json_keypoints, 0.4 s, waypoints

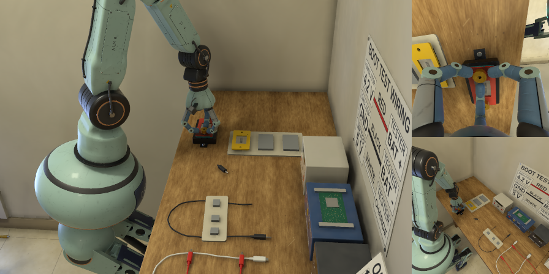R 233 121 38, 7 -8 -99, -74 66 -11, 30, tips 0 -23 133, 20 11 132, -20 11 132. Camera 324 -1143 811, -6 85 -53, 100 4 -4
{"arm": {"points": [224.6, 130.7, 157.2, 251.9, 104.5, 40.6, 214.8, 137.3, 35.2], "thumb": [0.0, -23.1, 132.6], "index": [19.9, 11.3, 132.3], "middle": [-19.8, 11.2, 132.4]}}

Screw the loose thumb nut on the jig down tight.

{"arm": {"points": [226.6, 128.0, 157.3, 256.0, 108.8, 39.9, 212.1, 132.6, 35.7], "thumb": [0.0, -22.9, 132.7], "index": [20.6, 11.3, 132.5], "middle": [-20.5, 11.3, 132.6]}}
